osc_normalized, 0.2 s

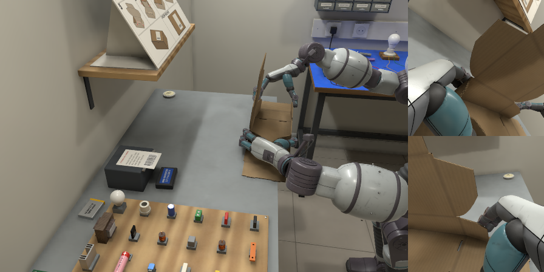R 554 -177 850, 6 64 -77, 99 -10 0, 119, tips 22 -21 146, 29 122 154, 6 127 153. L 571 74 847, -11 -96 -24, -99 12 1, 119, tips 22 22 147, 31 -140 148, 7 -137 151. Base. Camera 626 1035 1467, 14 -82 -55, -99 -17 -1

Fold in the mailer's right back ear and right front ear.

[0.000, 0.003, 0.001, -0.050, -0.003, -0.005, -0.54, 0.000, 0.104, 0.033, 0.000, -0.076, 0.005, 0.000, -0.067, 0.007, 0.000, 0.000, 0.000, 0.000, 0.000, 0.000, -1.00, 0.000, 0.007, -0.004, -0.002, -0.007, -0.007, 0.000, -0.014, -0.003, 0.000, 0.000, 0.000]
